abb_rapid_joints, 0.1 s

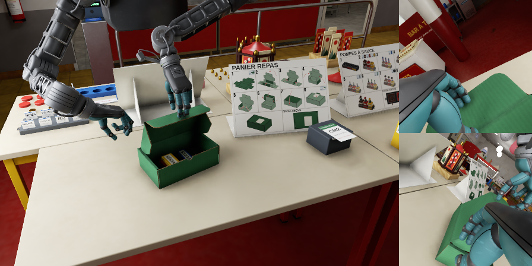R joints 2 39 -5 101 87 -88 -79, 409 -261 960, 0 20 -98, -4 98 20, 25, tips 15 27 125, 23 67 125, 7 67 125, -10 40 66. L joints 94 6 -113 99 54 -76 110, 480 -80 1035, -3 0 -100, -100 -9 3, 44, tips 15 -17 125, 24 -76 125, 7 -76 125, -10 -40 66. Torso joints 486. Base. Camera 1310 -397 1474, -78 37 -51, 44 90 -3
T_ROB_R: MoveAbsJ [2.0,38.8,-4.8,101.4,86.9,-88.4,-78.8], vmax, fine, tool0;
T_ROB_R: g_MoveTo 24.6;
T_ROB_R: Set_thumb [14.8,27.2,124.6];
T_ROB_R: Set_index [23.4,66.7,125.1];
T_ROB_R: Set_middle [6.6,66.8,125.5];
T_ROB_R: Set_ring [-9.9,40.0,65.6];
T_ROB_L: MoveAbsJ [94.0,5.6,-113.0,99.1,54.4,-75.7,109.6], vmax, fine, tool0;
T_ROB_L: g_MoveTo 43.8;
T_ROB_L: Set_thumb [15.0,-17.1,124.8];
T_ROB_L: Set_index [24.0,-75.9,124.9];
T_ROB_L: Set_middle [6.5,-76.0,124.8];
T_ROB_L: Set_ring [-9.9,-39.9,65.8];
Set_torso [486.0];
Set_base [0.0,0.0,0.0];

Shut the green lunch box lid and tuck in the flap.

T_ROB_R: MoveAbsJ [-3.7,39.8,-6.3,109.2,82.7,-86.3,-76.7], vmax, fine, tool0;
T_ROB_R: Set_thumb [14.5,26.8,124.8];
T_ROB_R: Set_index [24.2,66.9,125.0];
T_ROB_R: Set_middle [6.6,66.7,125.5];
T_ROB_R: Set_ring [-9.9,40.0,65.7];
T_ROB_L: g_MoveTo 43.7;
T_ROB_L: Set_thumb [14.9,-17.2,124.8];
T_ROB_L: Set_index [24.1,-75.6,124.7];
T_ROB_L: Set_middle [6.4,-76.2,124.5];
T_ROB_L: Set_ring [-9.9,-39.9,65.9];
Set_base [0.0,0.1,0.0];
